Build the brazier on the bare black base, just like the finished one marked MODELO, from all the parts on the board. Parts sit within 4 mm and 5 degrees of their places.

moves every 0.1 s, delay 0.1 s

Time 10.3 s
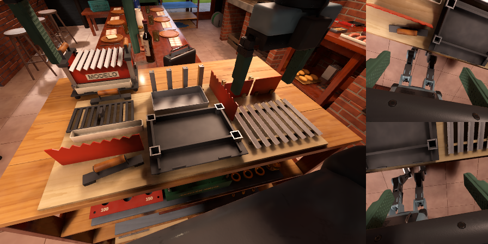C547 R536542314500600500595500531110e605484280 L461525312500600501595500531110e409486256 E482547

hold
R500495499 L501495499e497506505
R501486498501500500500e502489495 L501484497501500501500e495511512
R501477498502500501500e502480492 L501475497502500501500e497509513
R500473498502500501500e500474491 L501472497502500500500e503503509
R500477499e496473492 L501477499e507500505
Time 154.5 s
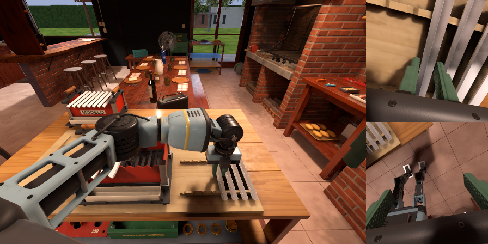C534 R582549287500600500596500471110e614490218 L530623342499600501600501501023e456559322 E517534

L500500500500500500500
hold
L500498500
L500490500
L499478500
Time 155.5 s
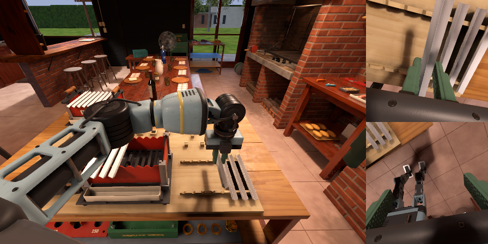C534 R582549287500600500596500471110e614490218 L526603342500600501600500501019e451549324 E517534

L462464500
L455473501e457484502
L450481501
L447489500
L446495501
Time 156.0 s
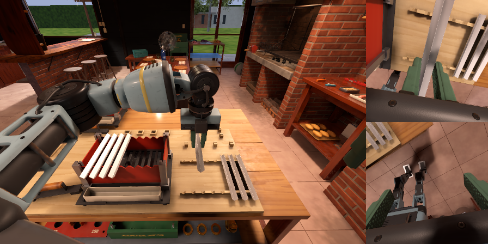C534 R582549287500600500596500471110e614490217 L505585342500600501600500501019e430540325 E517534

L446499501
L446501501
L446501500
L446501500
L446501501
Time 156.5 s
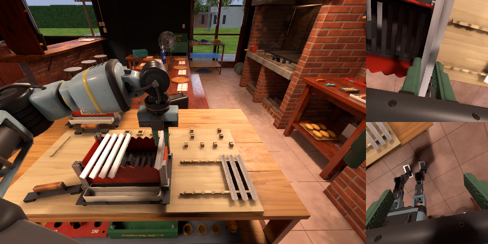C534 R582549287500600500596500471110e614490217 L472584342500600500600500501019e398542317 E517534

L448502501e458501475
L459508501501500500500
L473515501
L487519500
L496516500
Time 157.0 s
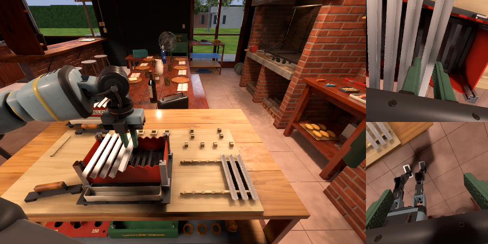C534 R582549287500600500596500471110e614490218 L450589343500600501600500501019e383545307 E517534

L500509500
hold
hold
hold
L500501500500500500510
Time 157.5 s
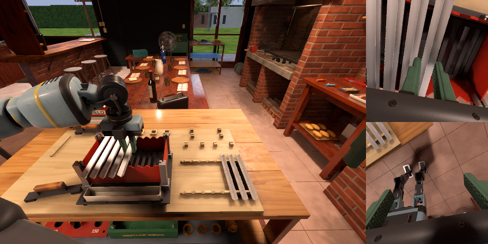C534 R582549287500600500596500471110e614490218 L450592343500600501600500501019e382546307 E517534

L500501500500500500505
hold
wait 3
L499499501
L500491501
L505482501
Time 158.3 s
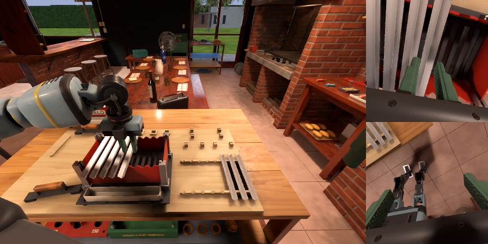C534 R582549287500600500596500471110e614490218 L450592343500600501600500501024e382546307 E517534

L520482502
L536488504
L546498505
L550505505e542497523
L551508506e544497521
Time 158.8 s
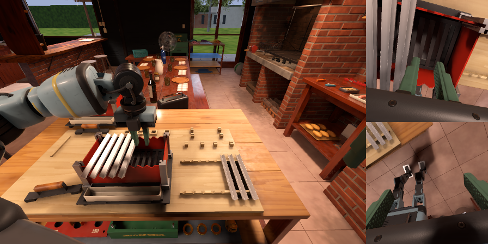C534 R582549287500600500596500471110e614490218 L464585345500600501600500501024e394543315 E517534

L551507506500500500500
L551508505
L551508505
L551509506
L551509506
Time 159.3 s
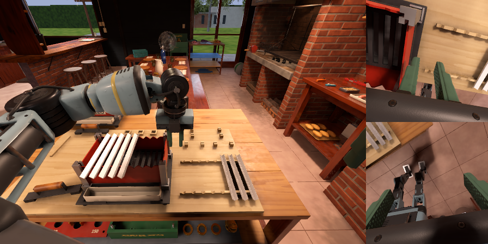C534 R582549287500600500596500471110e614489217 L495590348499600500600501501024e425543325 E517534

L551508506
L551508506
L551508506
L551509506
L549514506
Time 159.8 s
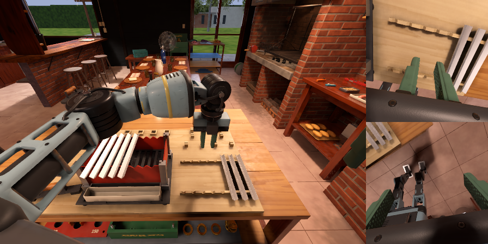C534 R582549287500600500596500471110e614489218 L520594351499600500600501501024e448545325 E517534

L545521505
L534529504
L522533504
L510529503500500499500
L503521502
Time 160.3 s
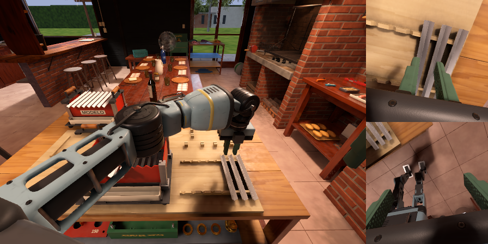C534 R582549287500600500596500471110e614490218 L541609353499600500600501501024e475552315 E517534

L500511501
L500504500
hold
hold
L497505492
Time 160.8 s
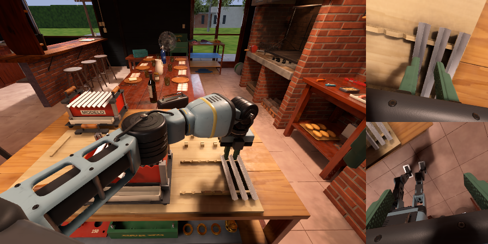C534 R582549287500600500596500471110e614490218 L542613353499600500600501501024e475554315 E517534

L494511484
L492515478
L492516476
L494516482
L497514491
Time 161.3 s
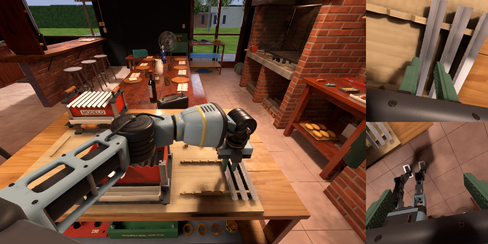C534 R582549287500600500596500471110e614490218 L538620343500600501600500501024e466558319 E517534

L499509496
L499504499
hold
L500500500500500500476
hold
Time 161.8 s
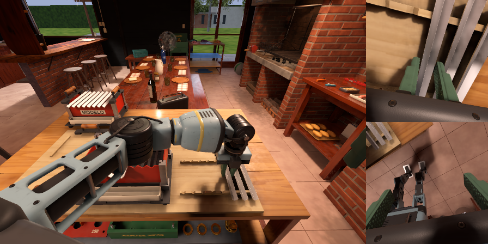C534 R582549287500600500596500471110e614490217 L538623342500600500600500501020e465559319 E517534

hold
hold
L500498500
L500489500
L499477500
L496464500
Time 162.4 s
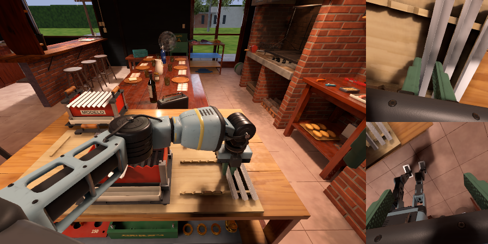C534 R582549287500600500596500471110e614490217 L538618342500600500600500501019e464557320 E517534

L491455500
L483451500
L474454500
L464461500
L457469501
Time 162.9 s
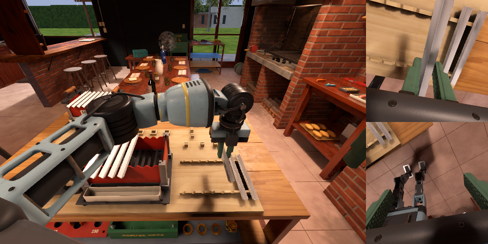C534 R582549287500600500596500471110e614490218 L529596342500600501600500501019e456546323 E517534

L451478501
L448485501
L446490501
L445493500
L445494500e449496493
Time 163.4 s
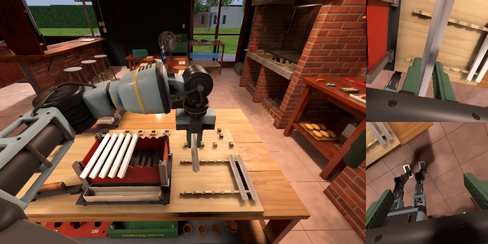C534 R582549287500600500596500471110e614490217 L498585342500600501600500501019e424542325 E517534

L446494501
L446494501
L446493501
L445495501500500501500
L448499501
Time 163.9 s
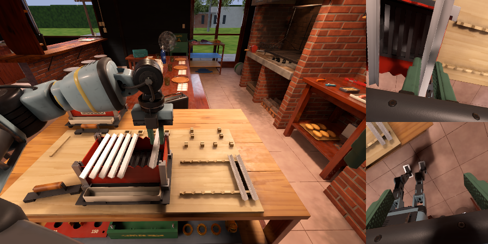C534 R582549286500600500596500471110e614490217 L468582343500600501600500501019e397541316 E517534

L462511500
L478523500
L491525501
L498518501
L500510500
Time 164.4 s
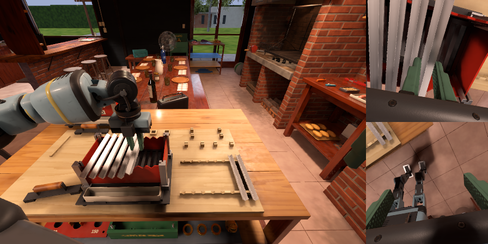C534 R582549286500600500596500471110e614490217 L457591343499600500600501501019e387546311 E517534

hold
hold
hold
L500500500500500500510
L500500500500500500505
hold
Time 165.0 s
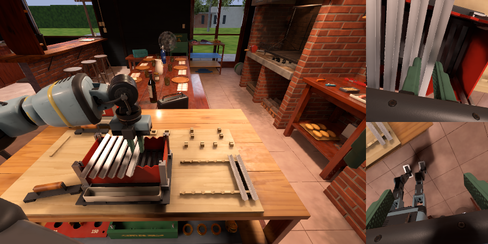C534 R582549286500600500596500471110e614490217 L457592343499600501600501501027e387546311 E517534

hold
L500499500
L501491500
L504481500e504489502
L516477501
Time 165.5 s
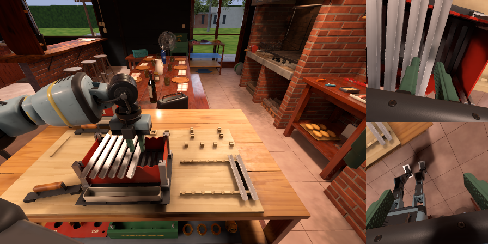C534 R582549286500600500596500471110e614490217 L457590343499600500600501501024e388546311 E517534

L530480501
L541495501
L548508502
L549515501
L549515501
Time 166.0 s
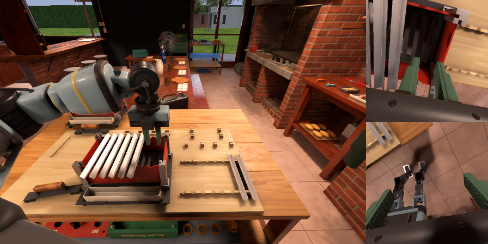C534 R582549287500600500596500471110e614490217 L477586344499600500600501501024e407543321 E517534

L549515501
L549515501e544502509
L549516502
L548515502
L548516501
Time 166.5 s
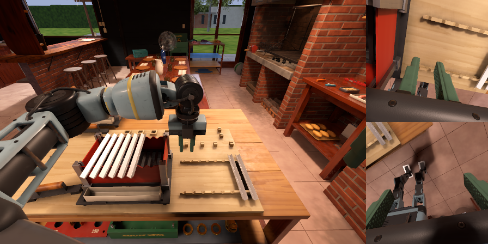C534 R582549287500600500596500471110e614489218 L501593345499600500600501501024e427545325 E517534

L549515502
L549515502
L549516501
L549516501
L548515502
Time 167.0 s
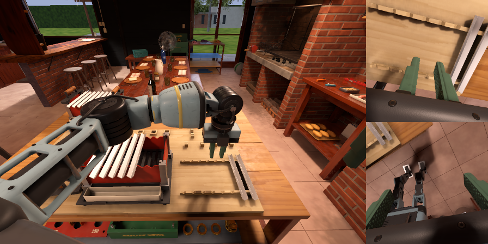C534 R582549287500600500596500471110e614489218 L528602345499600500600501501024e455549323 E517534

L545515502
L539515502
L525515502
L511514502
L503509502
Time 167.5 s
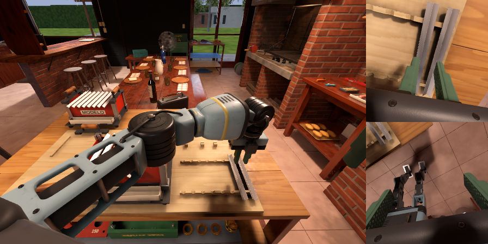C534 R582549287500600500596500471110e614489218 L549610346499600500600501501024e481552312 E517534

L500503501
hold
hold
L495510494
L490520490
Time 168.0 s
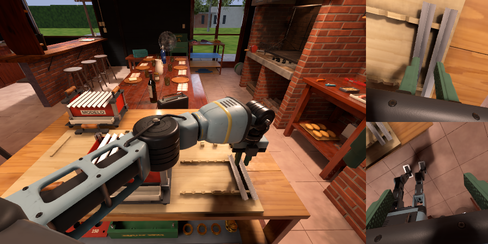C534 R582549287500600500596500471110e614490218 L550613346499600501600501501024e480555312 E517534

L490523491
L493520494
L497513497
hold
hold
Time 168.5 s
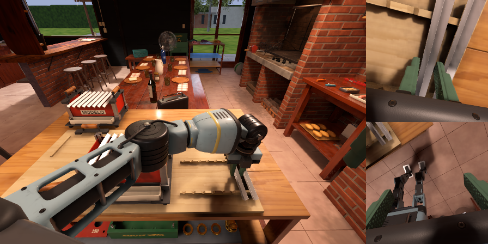C534 R582549287500600500596500471110e614490218 L546623342499600501600501501024e475559314 E517534

L500500499499500500476
hold
hold
hold
L500499500
L500490500
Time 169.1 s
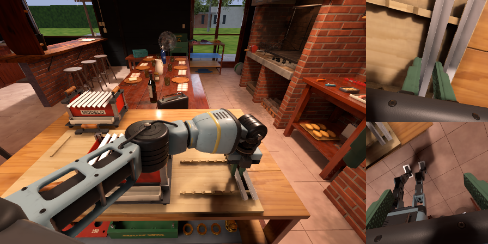C534 R582549287500600500596500471110e614490218 L546623342499600500600501501019e475559314 E517534

L498477500
L493464501
L486456500
L474456500500500500500
L463463501
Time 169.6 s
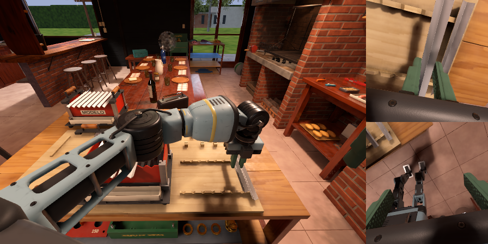C534 R582549287500600500596500471110e614490218 L542606342500600500600500501019e467549319 E517534

L455472501
L450479501
L448483500
L448484500
L447484501
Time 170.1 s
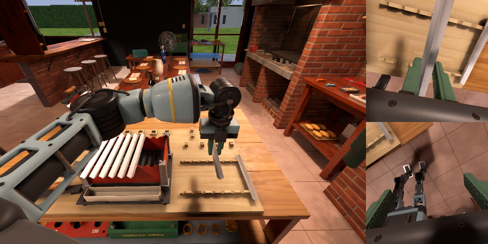C534 R582549287500600500596500471110e614490218 L517593342500600501600500501019e439544325 E517534

L447485501
L447485501
L448485501
L448484500
L448486500
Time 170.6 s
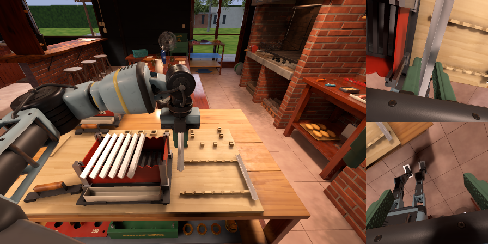C534 R582549287500600500596500471110e614490218 L488584343500600500600500501019e412541322 E517534

L448491501500500500500
L451499501e458500482
L466514501
L482526501
L494527501
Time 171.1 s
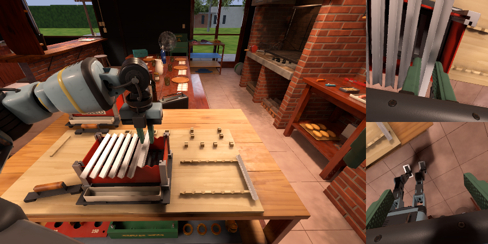C534 R582549287500600500596500471110e614490218 L465583343500600501600500501019e395542315 E517534

L499520500
L500510500
L500503500
L500500500
hold
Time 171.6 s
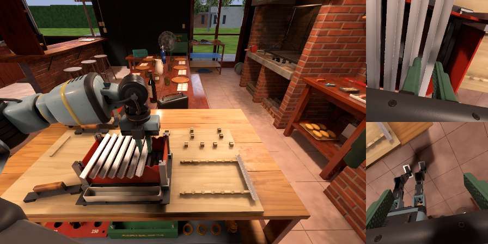C534 R582549287500600500596500471110e614490217 L463592343500600501600500501019e393546314 E517534

L500500500500500500510
L500500500500500500505
hold
hold
L500499500
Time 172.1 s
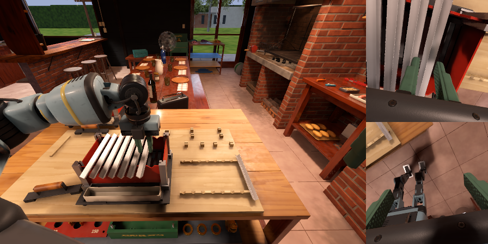C534 R582549287500600500596500471110e614490218 L463592343500600500600500501024e393546314 E517534

L501490500
L505480500500500500510
L520478500
L535485501
L546499501
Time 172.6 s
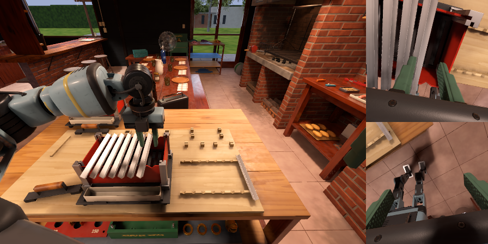C534 R582549287500600500596500471110e614490218 L470584343500600500600500501034e397543316 E517534

L550512501e543500516
L551519501e545502514
L551518501
L551519500
L552519501
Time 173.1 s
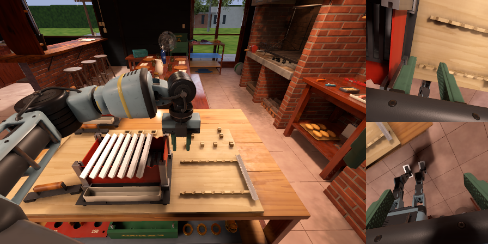C534 R582549287500600500596500471110e614489217 L500592344499600500600501501034e426545325 E517534

L552519501
L552519501
L551519501
L551519501
L552519502
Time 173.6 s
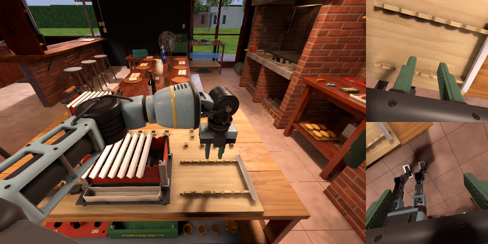C534 R582549287500600500596500471110e614489217 L528603344499600500600501501034e454549323 E517534

L551519501
L546517501
L540514502
L532512502
L524509501
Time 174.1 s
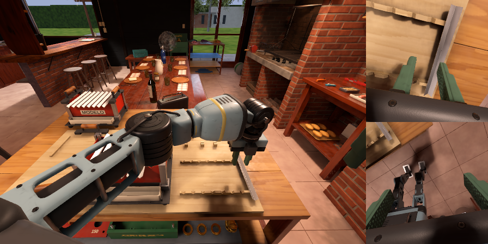C534 R582549287500600500596500471110e614489217 L550611344499600500600501501034e478553314 E517534

L513505502
hold
L500500501
hold
hold
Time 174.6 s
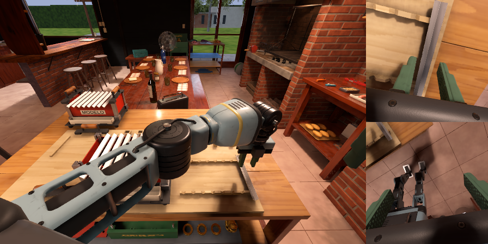C534 R582549287500600500596500471110e614490217 L555613344499600500600501501034e488554306 E517534

L500504496
L500509491
L500514486
L500517483
L500517486
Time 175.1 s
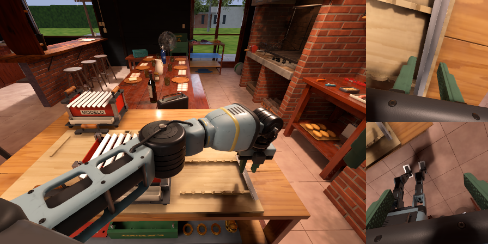C534 R582549287500600500596500471110e614490217 L555617340499600501600501501034e485556308 E517534

L500514493
L500510498
L500505500
hold
hold
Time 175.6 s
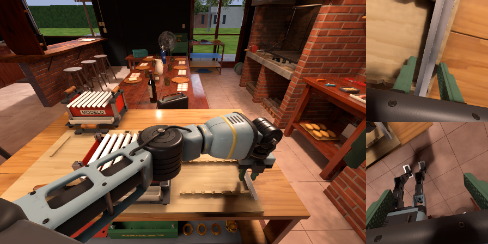C534 R582549287500600500596500471110e614490217 L555623337499600501600501501034e484559309 E517534

L500500500499500500466
hold
hold
hold
L499497500
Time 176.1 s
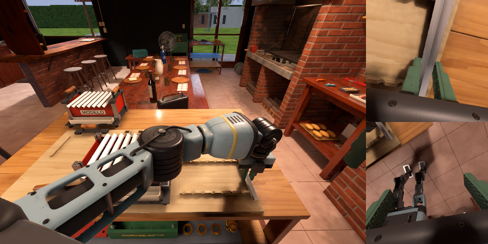C534 R582549287500600500596500471110e614490217 L555623337499600500600501501019e484559309 E517534

L499488500
L495477500
L483469500
L469468500
L459472501500500500500
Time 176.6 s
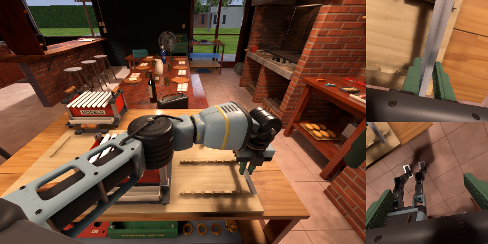C534 R582549287500600500596500471110e614490217 L550612337500600500600500501019e478555313 E517534

L453477501
L450479500
L450479500
L450479500
L450479501
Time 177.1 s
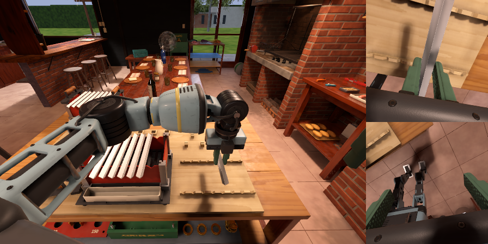C534 R582549287500600500596500471110e614490217 L522598337500600501600500501019e445547325 E517534

L451479501
L451480500
L451479501
L451479501
L451479501
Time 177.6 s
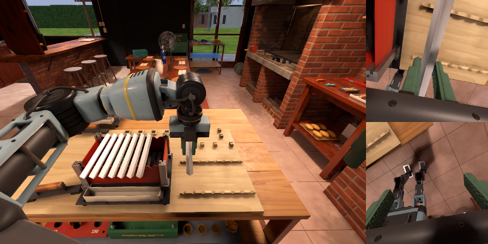C534 R582549287500600500596500471110e614490217 L495587338500600500600500501019e420543324 E517534

L450481501
L450487500
L456497500
L471514501e473505489
L486526501
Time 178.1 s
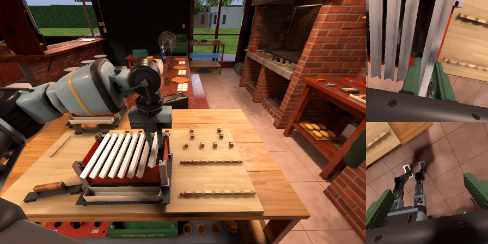C534 R582549287500600500596500471110e614490217 L472582338500600500600500501019e401542318 E517534

L496525500
L500517500
L500508500
hold
L500500500
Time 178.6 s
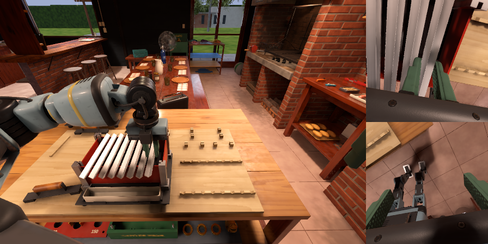C534 R582549286500600500596500471110e614490217 L470592338500600500600500501019e397546316 E517534

hold
hold
L500500500501500500510
L500500500501500500505
hold
L500495500
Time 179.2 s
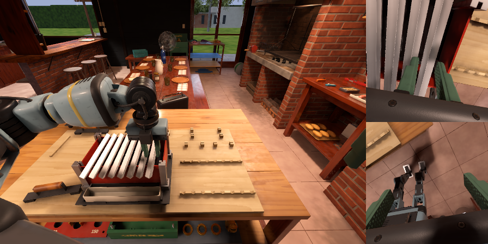C534 R582549286500600500596500471110e614490217 L470592338500600501600500501024e397546316 E517534

L500489500
L500485500
L500486500
L500491500
hold
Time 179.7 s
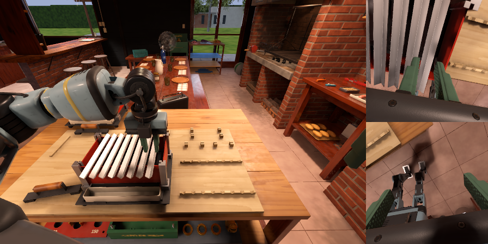C534 R582549286500600500596500471110e614490217 L470586338500600501600500501024e397543317 E517534

hold
hold
B500501500
B500505500
L500500500 B499510500
B498514500
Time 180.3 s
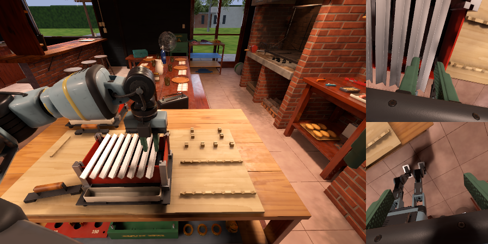C534 R582549286500600500596500471110e614490217 L470585338499600501600501501024e397543316 E517534

B498518500
B498522500
B497525499
B496528499
B496531500
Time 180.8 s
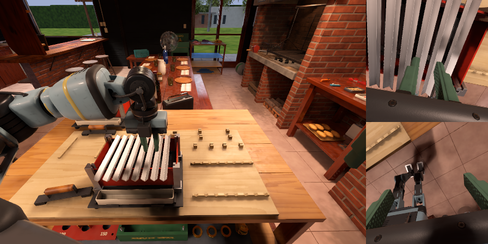C534 R582549286500600500596500471110e615490217 L470585338500600501600500501024e398543316 E517534

B496533500
B496535500
B496537500
B496537500
B496537499
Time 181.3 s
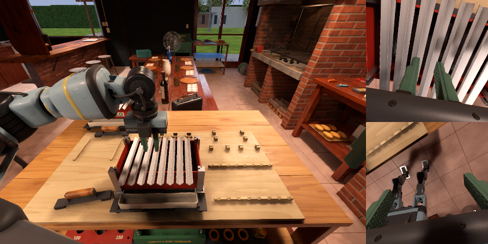C534 R582549286500600500596500471110e614490217 L470585338500600501600500501024e397543316 E517534

B496537499
B496536500
B496534500
B496533500
B496530499
